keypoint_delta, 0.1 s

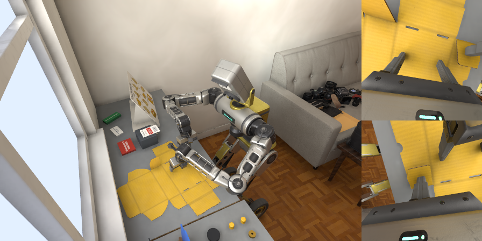R -26 967 922, 8 99 -15, -86 0 -51, 0. L -90 982 827, -19 93 32, 86 0 51, 82. Base. Camera 1000, -5 62 78, 100 8 0

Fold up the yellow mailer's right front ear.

R501512495503500500503500499 L499514503505500502497500498 B500500500
